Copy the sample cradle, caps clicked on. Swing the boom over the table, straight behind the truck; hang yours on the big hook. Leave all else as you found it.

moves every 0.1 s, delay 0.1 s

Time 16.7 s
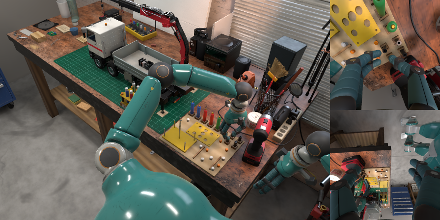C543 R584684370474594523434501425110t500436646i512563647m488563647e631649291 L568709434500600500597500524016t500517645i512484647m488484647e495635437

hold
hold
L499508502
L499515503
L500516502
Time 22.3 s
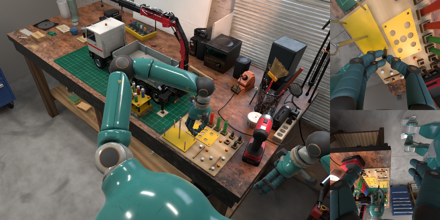C543 R584684370475594523434500425110t500436646i512563647m488563647e631649291 L532707436497600501595503530002t500511646i512489647m488495645e462635446

L500517500
L500513500t500498499i500505498
L500507500t500499500i500502500
Lt500501500i500499500m500499500
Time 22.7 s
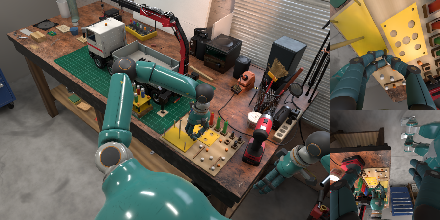C543 R584684370475594523434500425110t500436646i512563647m488563647e631649291 L532713436497600501595503530002t500511646i512489647m488495645e463637447

Lt500502500i500497500m500497500
Lt500504500i500496500m500496500
Lt500505500i500495500m500495500
Li500496500m500493501
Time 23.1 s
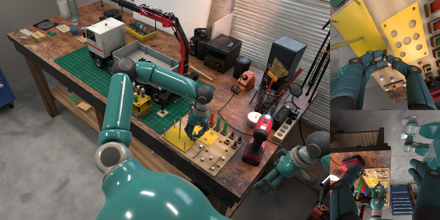C543 R584684370474594523434500425110t500436646i512563647m488563647e631649291 L532714436497600501595503530008t500514646i512486648m488492645e463637447

Li500498499m500493501
Li500500499
hold
L500498500
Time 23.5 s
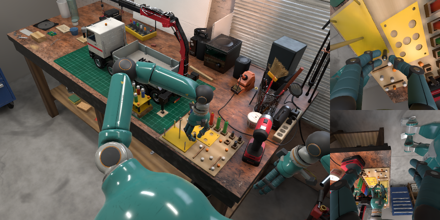C543 R584684370474594523434500425110t500436646i512563647m488563647e631649291 L532714436497600501595503530015t500517646i512484647m488485646e463637447

L500491500e500494497
L502482500e500490495
L509472498500499500500
L519467496500498500500
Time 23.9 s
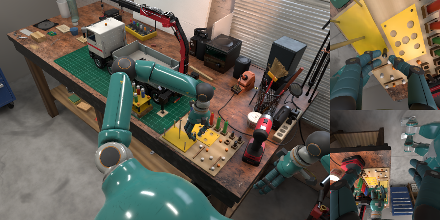C543 R584684370475594523434500425110t500436646i512563647m488563647e631649291 L533708436497600501595503531016t500517646i512484647m488485646e463634446

L534475494500498499500
L546487493500498499500
L552495497500498499500e548500489
L553499504500498499500e548504487
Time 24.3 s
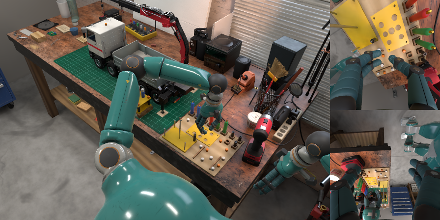C543 R584684370475594523434500425110t500436646i512563647m488563647e631649291 L549699434498600501594502534016t500517646i512484647m488484646e479632442

L551501512500498498500
L547504518500498498500
L538511518
L527519514500499499500
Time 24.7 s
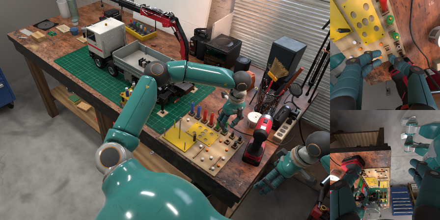C543 R584684370475594523434500425110t500436646i512563647m488563647e631649291 L570700440499600500593501536016t500517646i512484647m488484646e497638437

L515521508
L506519504
L501513501
L501508500
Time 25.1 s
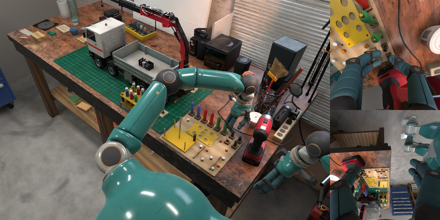C543 R584684370475594523434500425110t500436646i512563647m488563647e631649291 L575709443499600500593501537016t500517646i512484647m488484646e502643437

hold
hold
hold
L499507500
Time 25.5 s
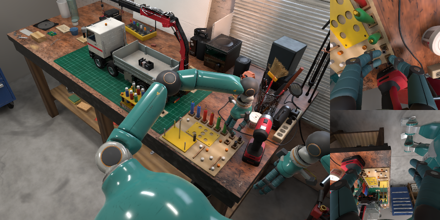C543 R584684370474594523434500425110t500436646i512563647m488563647e631649291 L575710443500600500593500537016t500517646i512484647m488484646e502644437

L499514500
L499515501
L500510501
L500505500
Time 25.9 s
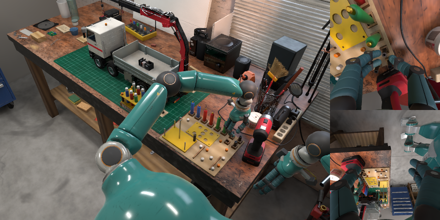C543 R584684370474594523434500425110t500436646i512563647m488563647e631649291 L575715443500600500593500537016t500517646i512484647m488484646e502646438

hold
hold
Lt500495500i500504500m500503501
Lt500494500i500505500m500504501
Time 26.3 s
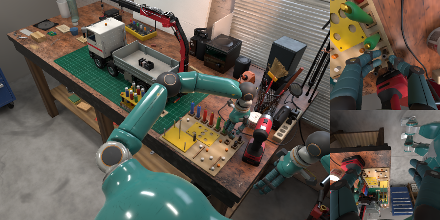C543 R584684370474594523434500425110t500436646i512563647m488563647e631649291 L575716443500600500593500537015t500516646i512484647m488485646e502646438

Lt500494500i500505500m500505500
Lt500494500i500505500m500506500
Lt500499500i500501500m500506500
Lm500506499
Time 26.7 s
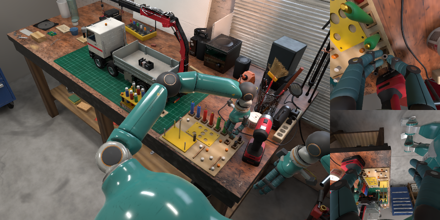C543 R584684370474594523434500425110t500436646i512563647m488563647e631649291 L575716443500600500593500537005t500511646i512487648m488491647e502646438

Lt500497498i500504498m500501499
Lt500493498i500506498m500502499
L500499500
L500492500
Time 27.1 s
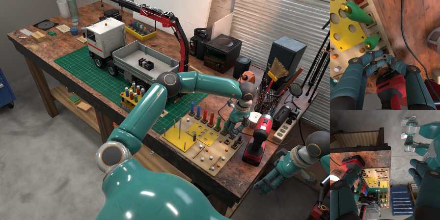C543 R584684370474594523434500425110t500436646i512563647m488563647e631649291 L575715443500600500593500537002t500509646i512487647m488494646e502646438

L499483500t500496498
L496473499500498500500
L491466497500496500500e490478496
L479466492500494500500
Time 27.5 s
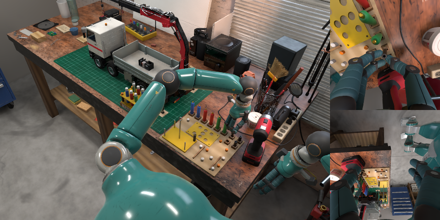C543 R584684370474594523434500425110t500436646i512563647m488563647e631649291 L573705442500600500592500540001t500509645i512487648m488495646e499640437

L467471488500493500500
L457480487500492501500
L453488485500492501500
L452495484499492501500
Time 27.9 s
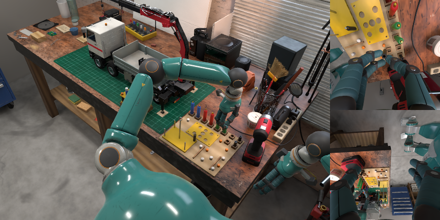C543 R584684370474594523434500425110t500436646i512563647m488563647e631649291 L557695436500600501587500550001t500509645i512487648m488495646e483631440

L452499484499491501500
L452501484499491501500
L453501484499492501500e459502507
L457502486499493501500e463505506
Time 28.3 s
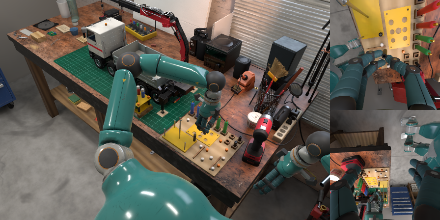C543 R584684370474594523434500425110t500436646i512563647m488563647e631649291 L536695429500600500580500560001t500509645i512487648m488495646e464629443

L462503488500494501500e468508505
L469504490500495501500e474511505
L476505492499496501500
L486506496499498501500
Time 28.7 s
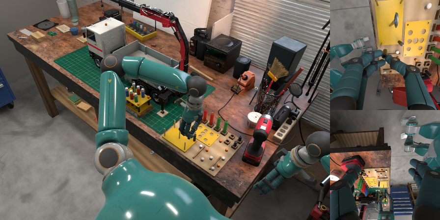C543 R584684370474594523434500425110t500436646i512563647m488563647e631649291 L523697425499600500575501566001t500509645i512487648m488495646e451632444

L495507498
L500506500500500501500
L501504500
L500503500
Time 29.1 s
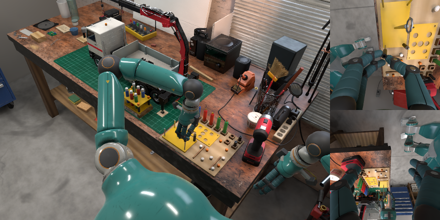C543 R584684370474594523434500425110t500436646i512563647m488563647e631649291 L521699424498600500575502567001t500509645i512487648m488495646e451633445

hold
L500501500
hold
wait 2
L501501500501500502500t500497499i500507497
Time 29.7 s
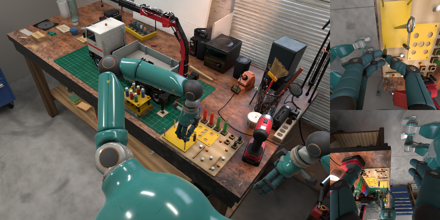C543 R584684370474594523434500425110t500436646i512563647m488563647e631649291 L521699424498600500575502567001t500509645i512487648m488495646e451633445

L503502500502500505500
L503504499502500505500
L502505499501500503500
L500506500
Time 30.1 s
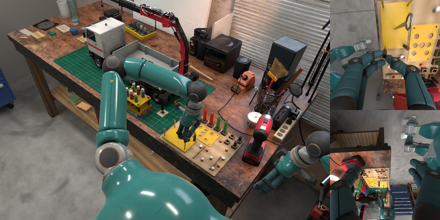C543 R584684370474594523434500425110t500436646i512563647m488563647e631649291 L522701424493600502574504567001t500509646i512488647m488495646e456633445

L500506500
L500505500
hold
hold
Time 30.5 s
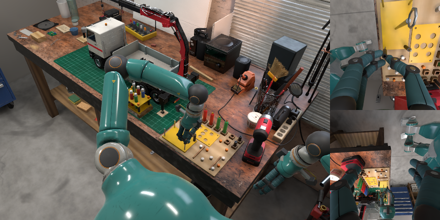C543 R584684370474594523434500425110t500436646i512563647m488563647e631649291 L522703424492600502574505567001t500509646i512488647m488495646e457633445

hold
L499506500
L500514500
L500519500
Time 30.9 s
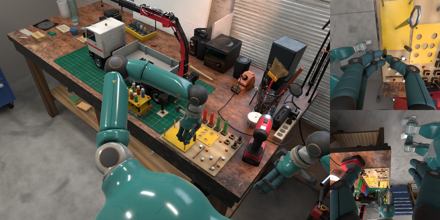C543 R584684370475594523434500425110t500436646i512563647m488563647e631649291 L522706424492600502574505567001t500509646i512488647m488495646e457635446

L500520500
L500517500
L500513500t500498499i500505498
Lt500499500i500502500
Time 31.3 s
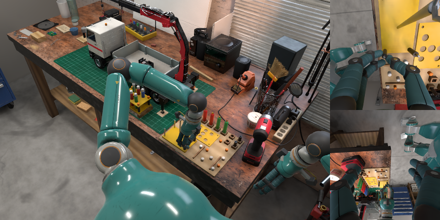C543 R584684370475594523434500425110t500436646i512563647m488563647e631649291 L522713424492600502574505567001t500509646i512487647m488495646e458638447

L500502500t500501500i500499500m500499500
Lt500502500i500498500m500497500
Lt500504500i500497500m500496500
Lt500505500i500496500m500495500
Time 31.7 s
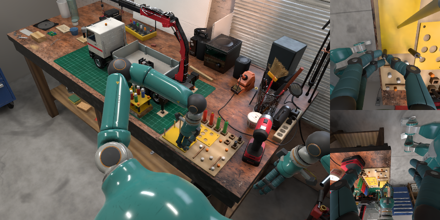C543 R584684370474594523434500425110t500436646i512563647m488563647e631649291 L522714424492600502574505567005t500511646i512485647m488493646e459638448

Lt500506500i500495500m500492501
Li500499500
Li500501499
hold
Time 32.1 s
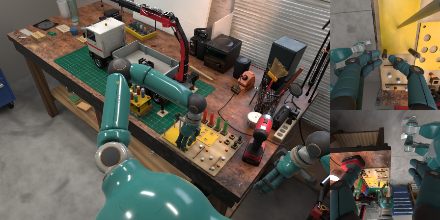C543 R584684370474594523434500425110t500436646i512563647m488563647e631649291 L522714424492600502574505567016t500517646i512483647m488485647e458638448

L500499500m500499500
L501492500
L503484499e499491496
L511478498500501499500e507489494
L522477496500502499500e517489494
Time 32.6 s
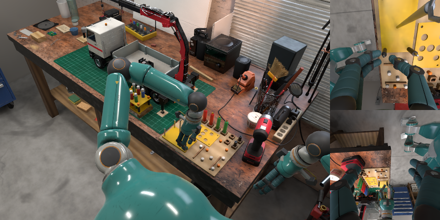C543 R584684370474594523434500425110t500436646i512563647m488563647e631649291 L523709424493600502574504567016t500517646i512484647m488484647e459635446

L536484494500503499500e531492494
L545492493500503498500e541496493
L549497495499504498500e543500493
L549499498499504498500
